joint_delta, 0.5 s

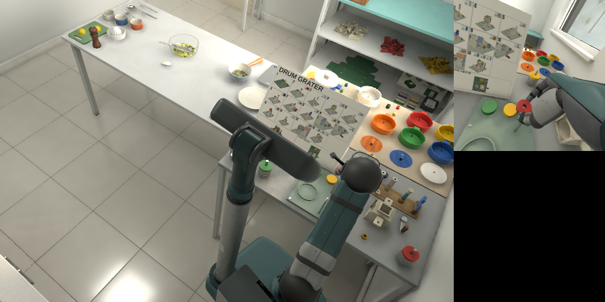R joints -18 36 106 -4 31, 635 221 1020, 3 34 -94, 99 -11 0, 17, tips 16 25 124, 15 69 125, 6 45 63. Torso joints 734. Base. Camera -336 -53 2150, 45 44 -78, 77 -64 7

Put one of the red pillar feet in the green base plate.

R512503514485497485t500503500i500497500m500499503
